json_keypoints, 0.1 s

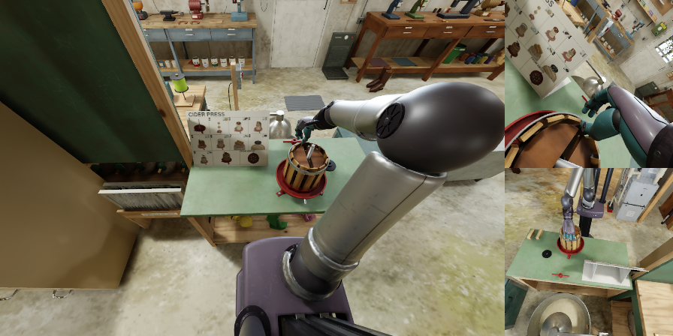R 553 -84 249, 1 -3 -100, 95 30 0, 13, tips 15 32 124, 24 60 125, 6 61 125, -10 41 65, -21 39 59. Base. Camera 15 151 773, 59 -2 -81, -3 -100 0
{"arm": {"points": [551.8, -80.5, 368.8, 536.8, -89.3, 248.9, 568.4, -79.4, 248.8], "thumb": [15.0, 32.5, 124.2], "index": [23.9, 60.3, 125.2], "middle": [5.9, 60.8, 125.3], "ring": [-10.1, 41.2, 64.8], "little": [-21.2, 39.4, 59.4]}, "base": [0.0, 0.0, 0.000]}

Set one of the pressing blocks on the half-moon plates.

{"arm": {"points": [551.0, -80.2, 385.8, 535.9, -89.2, 265.9, 567.6, -79.0, 265.8], "thumb": [15.0, 32.6, 124.2], "index": [23.9, 60.4, 125.2], "middle": [5.9, 61.3, 125.4], "ring": [-10.1, 40.2, 65.8], "little": [-20.8, 39.5, 59.5]}, "base": [0.0, 0.1, 0.000]}
